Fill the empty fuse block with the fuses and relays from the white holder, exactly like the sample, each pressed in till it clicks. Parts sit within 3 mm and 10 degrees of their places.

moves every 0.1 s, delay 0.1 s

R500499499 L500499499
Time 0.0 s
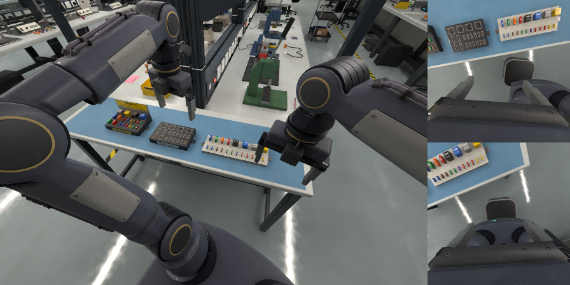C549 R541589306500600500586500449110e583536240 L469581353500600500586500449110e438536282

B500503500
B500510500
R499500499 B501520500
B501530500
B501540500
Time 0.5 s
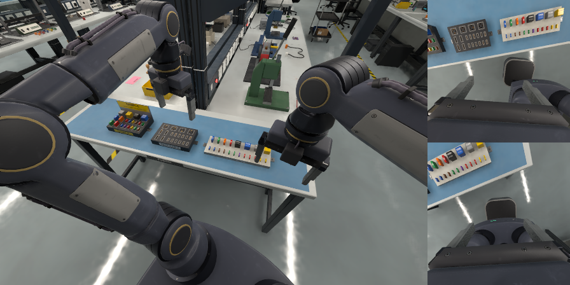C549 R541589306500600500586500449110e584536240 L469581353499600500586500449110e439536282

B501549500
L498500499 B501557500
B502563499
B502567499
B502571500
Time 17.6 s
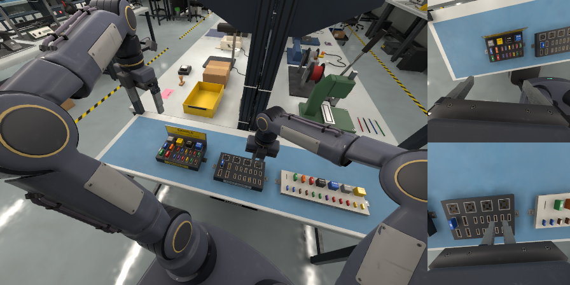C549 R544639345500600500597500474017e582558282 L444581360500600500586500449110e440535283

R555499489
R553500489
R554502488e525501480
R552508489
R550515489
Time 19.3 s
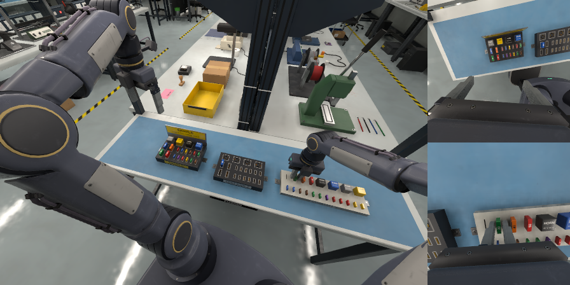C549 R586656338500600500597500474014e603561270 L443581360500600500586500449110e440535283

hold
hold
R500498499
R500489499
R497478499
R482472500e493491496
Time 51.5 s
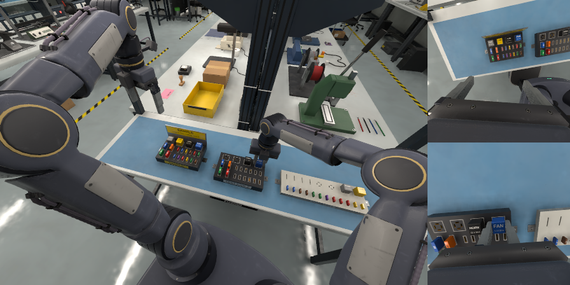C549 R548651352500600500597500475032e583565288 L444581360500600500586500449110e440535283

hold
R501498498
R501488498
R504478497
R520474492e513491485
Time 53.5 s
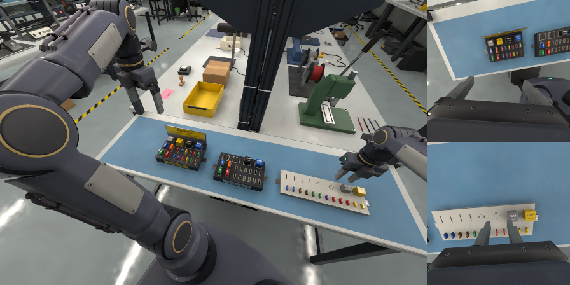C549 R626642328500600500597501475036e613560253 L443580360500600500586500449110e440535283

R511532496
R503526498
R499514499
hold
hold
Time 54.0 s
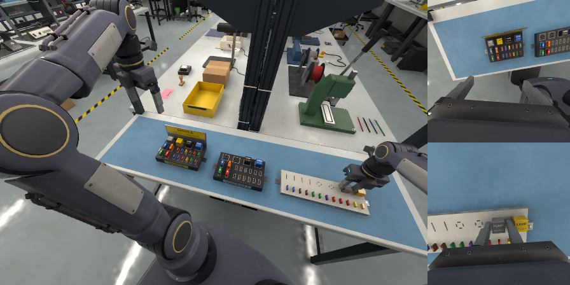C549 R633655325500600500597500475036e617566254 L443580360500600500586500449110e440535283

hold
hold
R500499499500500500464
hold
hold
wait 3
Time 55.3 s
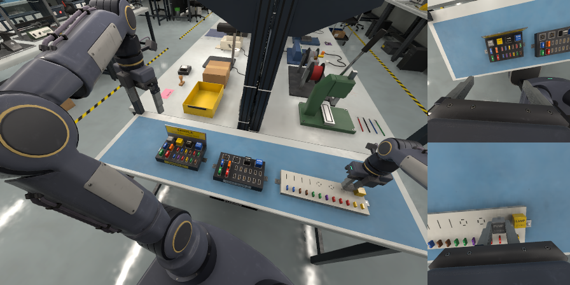C549 R632649326500600500597500475027e616564254 L443580360500600500586500449110e439535283

R460473512
R450484514e487491510
R445493517
R444498517
R445499517
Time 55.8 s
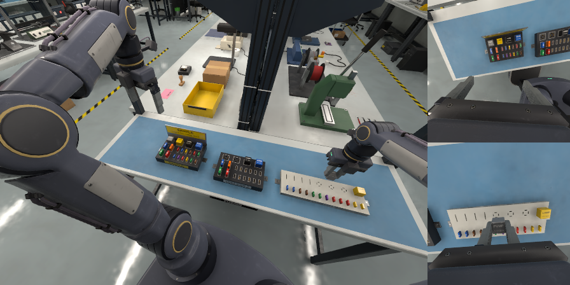C549 R609639333500600500597500475027e609558257 L443580360500600500586500449110e440535283

R445499516
R444499516
R444500516e484502524
R445499517e482504525
R445499517e479505526
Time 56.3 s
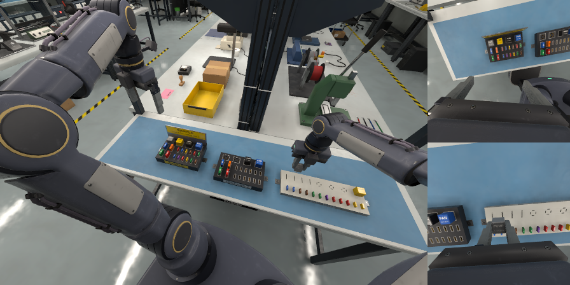C549 R581640341500600500597500475027e600557267 L443581360500600500586500449110e440535283

R444499517e476505526
R446499516
R445499516
R446499516
R444499516
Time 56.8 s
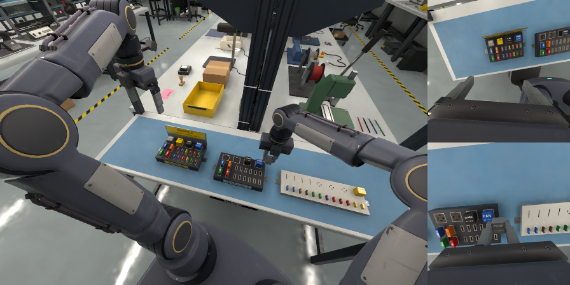C549 R552639349500600500597500475027e587559280 L443581360500600500586500449110e440535283

R445500516
R446501516e465515524
R448503516e464518523
R450508515e462520522
R455513513e464520519
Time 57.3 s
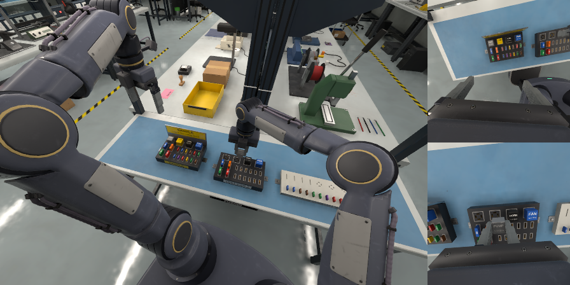C549 R521641359500600500597500475027e564568295 L444580360500600500586500449110e440535282

R469516508
R482516504
R494510502
hold
hold
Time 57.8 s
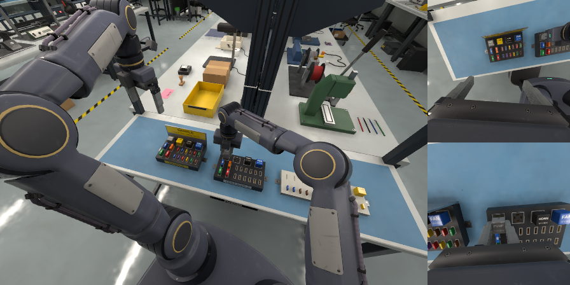C549 R512647361500600500597500475027e557573299 L444580360500600500586500449110e440535282

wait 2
R500503498
R500507498
R501510499
R501511499
R500513498
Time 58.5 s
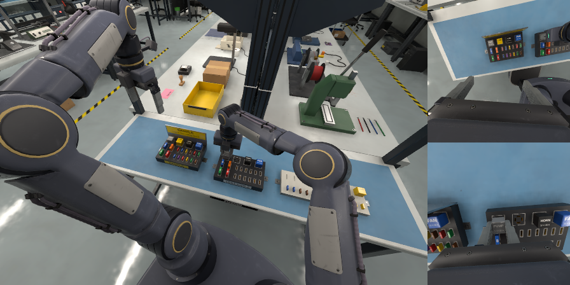C549 R512650361500600501597500475027e557574299 L444580360500600500586500449110e440535282

R500515498
R500514498
R500512498
hold
hold
R500505498
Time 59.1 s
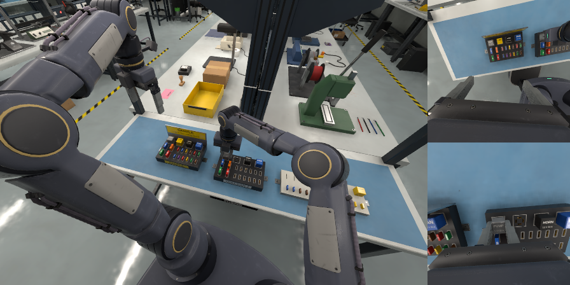C549 R512651362500600501597500475027e557575300 L444581360500600500586500449110e440535283

R500500498500500500510
R500499498500500500509
hold
hold
R500496499
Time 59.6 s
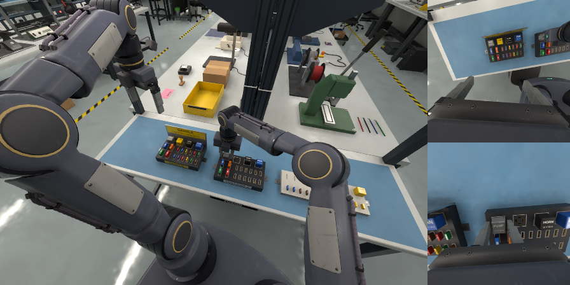C549 R512651361500600500597500475036e557574299 L444580360500600500586500449110e440535282

R501487499
R505477497
R521473492
R539477487
R553485483e542481481
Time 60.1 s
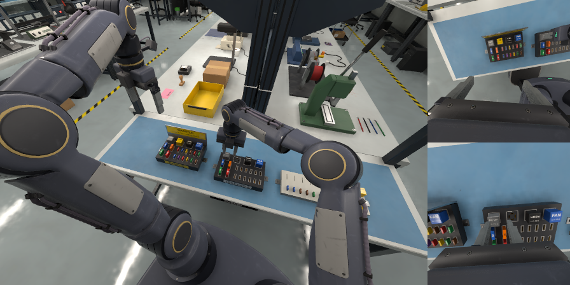C549 R520642359500600501597500475036e564567295 L444580360500600500586500449110e440535282

R556493481e544485480
R556497481
R556498481
R557499481
R557500481
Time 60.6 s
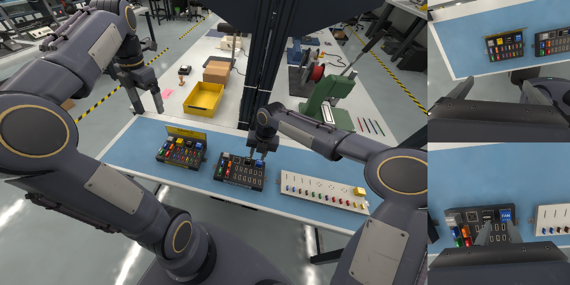C549 R546640351500600501597500475036e581561286 L444581360500600500586500449110e440535282

R557500481
R558499480e530497474
R558499480e529498474
R558500480
R558500481
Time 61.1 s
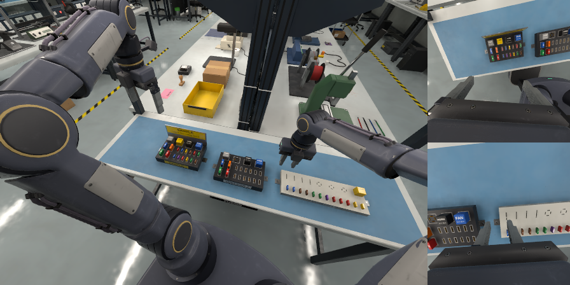C549 R579640342500600501597500475036e599558269 L443581360500600500586500449110e440535283

R556500481
R556499481
R558499481
R556499482e517505482
R556500481e517507483
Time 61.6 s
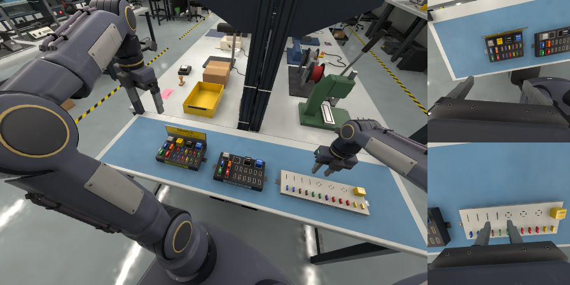C549 R606640334500600500597500475036e606557260 L443581360500600500586500449110e440535283

R557500481e516508484
R557500481
R556502481
R555507481
R541520486
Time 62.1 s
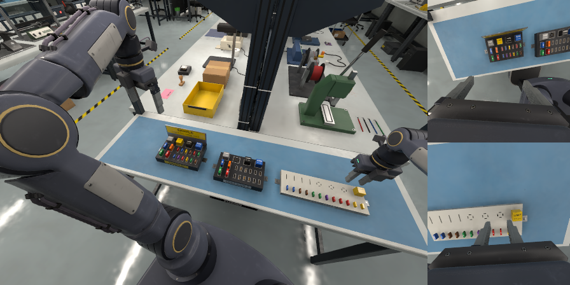C549 R635641325500600500597500475036e614561252 L443580360500600500586500449110e440535283

R525531491
R512533496
R503525499
R499514499
R499504499
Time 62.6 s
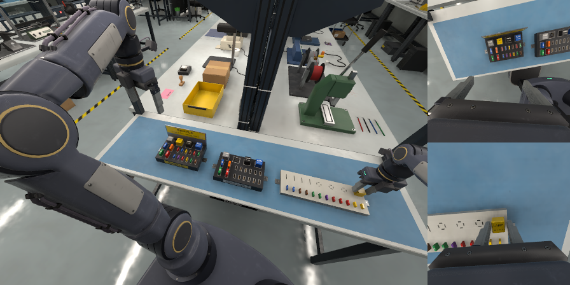C549 R644655322500600500597500475036e620569253 L443580360500600500586500449110e439535283

hold
hold
hold
R500499499500500500464
hold
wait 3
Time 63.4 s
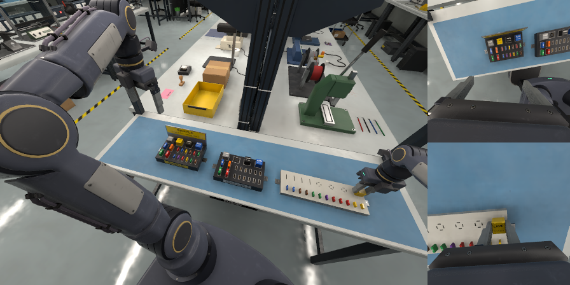C549 R645655322500600500597500475027e620569253 L443580360500600500586500449110e440535283

hold
R499498500
R499488500
R498475500
R491463502e493487495
R480459505e489485497
R464466511e486484501
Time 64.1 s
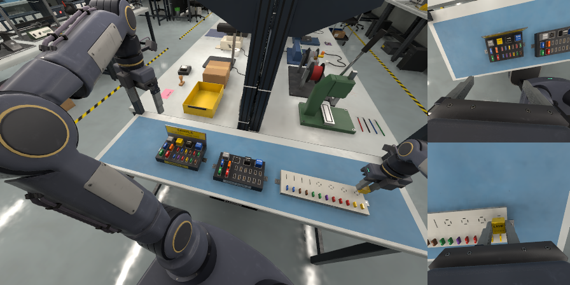C549 R643647323500600500597500474027e618565252 L443581360500600500586500449110e439535283

R451479515
R443490517
R442496517
R442499517
R442499517
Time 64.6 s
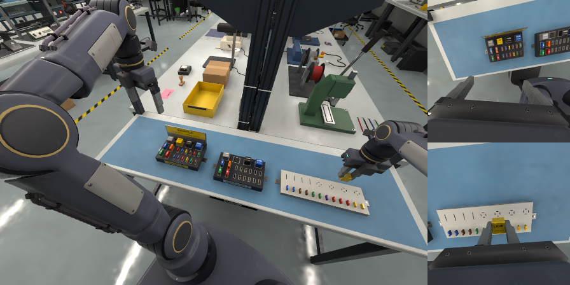C549 R620637330500600500597500474027e610558254 L443580360500600500586500449110e440535283

R443500517
R443500518e486500521
R443500517e486502523
R443499517
R443499517
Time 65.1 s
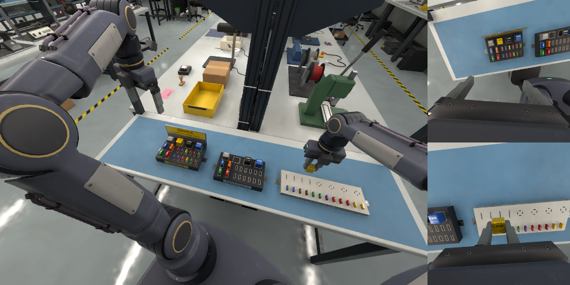C549 R590637339500600500597500474027e602556264 L443581360500600500586500449110e440535283

R443499517
R443499517
R443499517
R444499517e473509527
R443500517e471511528
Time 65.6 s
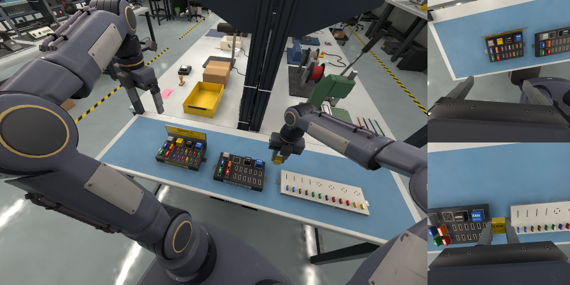C549 R560637348500600500597500475027e589558277 L443581360500600500586500449110e440535283

R443502517e467512527
R446504516e465513526
R450512514
R457519513
R473523508
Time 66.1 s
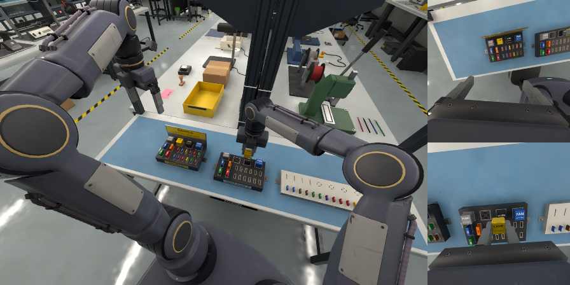C549 R532639356500600500597500475027e572564291 L444581360500600500586500449110e440535282

R487521503
R498512500
R501504499
R501500498
hold
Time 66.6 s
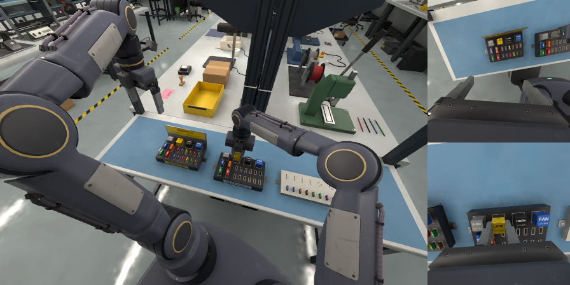C549 R524648358500600500597500474027e567569295 L444581360500600500586500449110e440535282

hold
R501503499
R501507499
R500510499
R500510498
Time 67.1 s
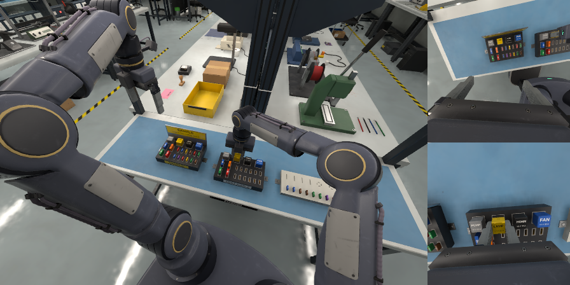C549 R524650358500600500597500475027e567570296 L444581360500600500586500449110e440535282

R500513498
R500516498
hold
R500512498
hold
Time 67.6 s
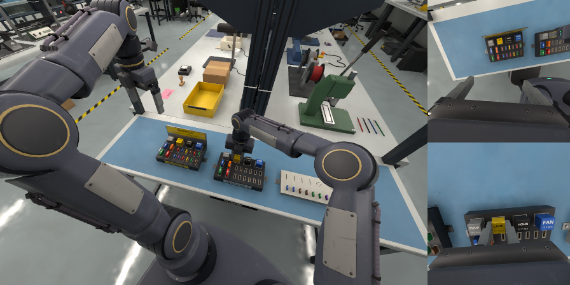C549 R524652359500600501597500475027e567570297 L444581360500600500586500449110e440535283

hold
R500505498
R500500498500500500510
R500499498500500500509
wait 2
R500496499
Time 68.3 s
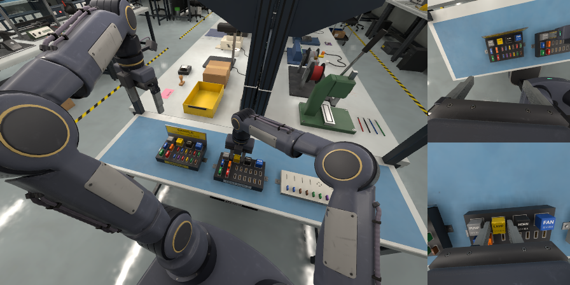C549 R524652358500600500597500475037e567570296 L444581360500600500586500449110e440535283

R500488499
R503480497
R516478489e516488488
R531483479500500500476
R542489472
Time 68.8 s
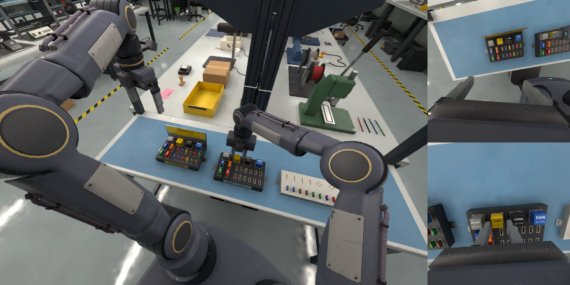C549 R527645357500600500597500475036e569567293 L444581360500600500586500449110e440535282

R544493469
R545497468
R546499468
R545500468e530489469
R545501469
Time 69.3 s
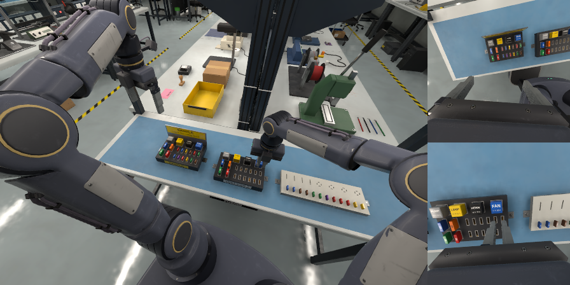C549 R552642341500600501597500474012e590555275 L444580360500600500586500449110e440535283

R545505469
R544511470
R534521476
R525528482
R512528490
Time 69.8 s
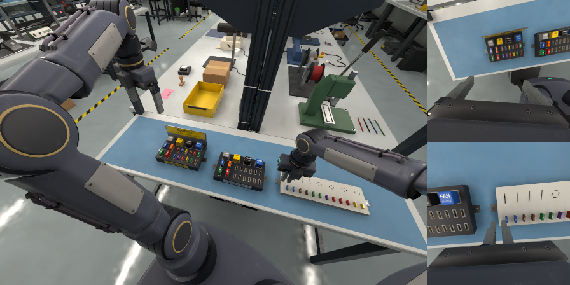C549 R571647328500600501597500474012e598553264 L443580360500600500586500449110e440535283

R504522496
R500512499
hold
R500500499
hold
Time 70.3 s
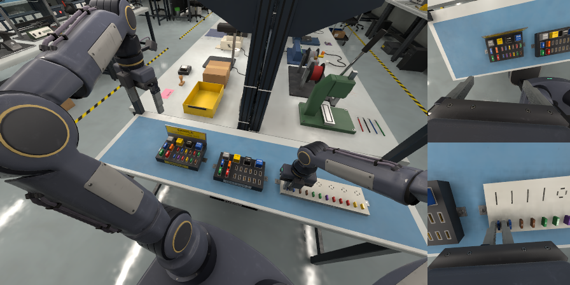C549 R574657326500600500597500474012e600555265 L443580360500600500586500449110e440535283

R500499499500500500488
R500499499
hold
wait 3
R500498499
R500490499
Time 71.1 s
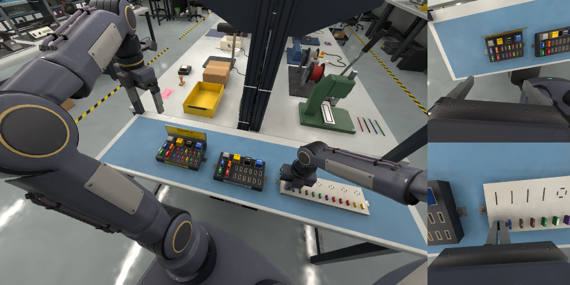C549 R574657326500600500597500474004e600555265 L443580360500600500586500449110e440535283

R497481500
R482476503e494494499
R466478507
R455485510
R450492511
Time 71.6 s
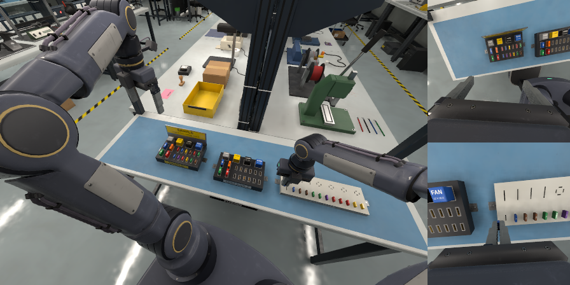C549 R567649328500600500597500474004e597553265 L443581360500600500586500449110e440535283

R447497511
R446499511
R448500511
R448501511e473510526
R451503510
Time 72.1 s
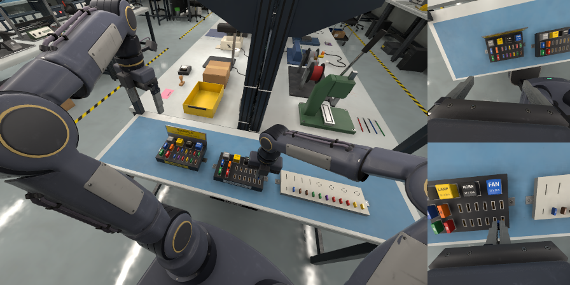C549 R541647333501600500597499474004e584554277 L444581360500600500586500449110e440535283

R457505509
R469507506
R480509504
R491506501
hold
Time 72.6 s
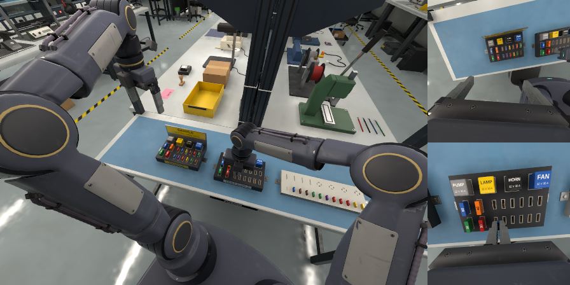C549 R521650337501600500597499474004e571559287 L444581360500600500586500449110e440535283

hold
hold
hold
R500503499
R500508499
R500512499
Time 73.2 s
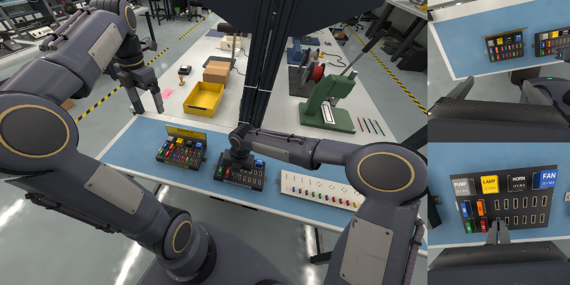C549 R521652338500600500597500474004e571560287 L444580360500600500586500449110e440535283

R500514499
R500514499
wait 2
R500504498
R500500498500500501510
R500499498500500501508
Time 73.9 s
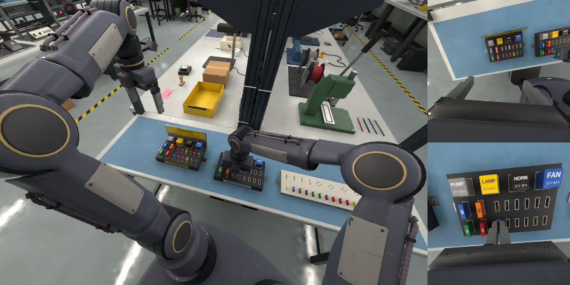C549 R521653338500600500597500474004e571560288 L444581360500600500586500449110e440535283

hold
R500499499500500500500
hold
hold
R501498498
